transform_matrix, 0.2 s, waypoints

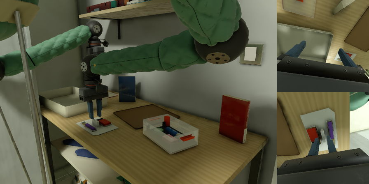R 461 266 792, 0 0 -100, -100 3 0, 26. L 623 509 945, 0 0 -100, 0 -100 0, 110. Camera 54 -447 1097, 65 71 -25, 73 -68 -1
right matrix: -0.034 -0.999 -0.001 0.461 -0.999 0.034 -0.003 0.266 0.003 0.001 -1.000 0.792; gripper: 0.026
left matrix: 1.000 0.000 -0.002 0.623 0.000 -1.000 -0.001 0.509 -0.002 0.001 -1.000 0.945; gripper: 0.110

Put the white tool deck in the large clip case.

right matrix: -0.034 -0.999 -0.001 0.458 -0.999 0.034 0.000 0.266 0.000 0.001 -1.000 0.770
left matrix: 1.000 0.000 -0.001 0.623 0.000 -1.000 0.000 0.508 -0.001 0.000 -1.000 0.945
